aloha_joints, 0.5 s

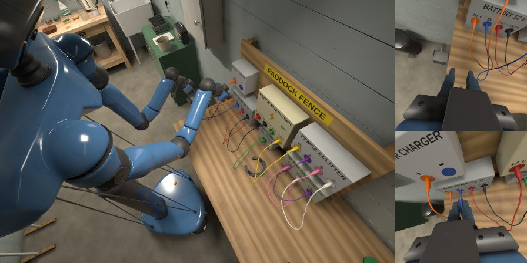R joints -36 33 83 -12 -79 36, 643 134 261, 59 18 -79, 3 -98 -19, 11. L joints 16 2 124 11 -101 -10, 499 289 217, 45 -7 -89, 0 -100 8, 30. Torso joints 803. Base. Camera 281 -507 1024, 11 55 -83, 90 -41 -15
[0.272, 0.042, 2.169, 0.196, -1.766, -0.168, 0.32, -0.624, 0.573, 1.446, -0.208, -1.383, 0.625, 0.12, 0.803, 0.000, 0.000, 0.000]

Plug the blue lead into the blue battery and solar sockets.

[0.452, 0.027, 2.193, 0.339, -1.797, -0.269, 0.32, -0.650, 0.669, 1.303, -0.239, -1.384, 0.676, 0.00, 0.803, 0.000, 0.000, 0.000]
